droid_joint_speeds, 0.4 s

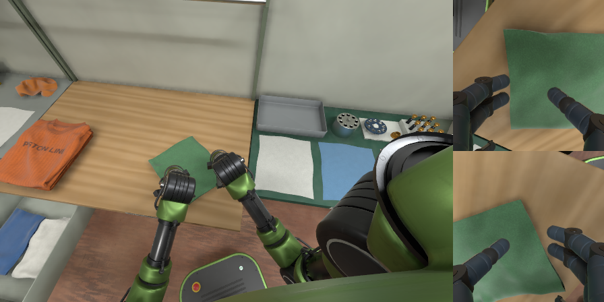R joints -20 -10 129 -15 -75 -157, 445 -119 892, 10 5 -99, -99 7 -10, 44, tips 0 -31 146, 12 30 147, -12 30 147. L joints -37 -4 123 -30 -83 -134, 441 17 892, 13 -8 -99, 97 22 10, 44, tips 0 31 146, 12 -30 147, -12 -30 147. Torso joints 608. Base. Head -20 56. Camera 99 -25 1602, 52 -19 -83, -34 -94 0

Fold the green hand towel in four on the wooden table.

[0.09, 0.13, -0.13, 0.32, 0.01, -0.31, 0.63, 0.000, -0.003, 0.000, 0.000, 0.005, 0.000, 0.000, 0.005, 0.000, -0.03, -0.02, 0.01, -0.12, -0.17, 0.16, 0.63, 0.000, 0.000, 0.000, 0.000, -0.004, 0.000, 0.000, 0.000, 0.000, 0.000, 0.000, 0.000, 0.000, 0.00, 0.00]
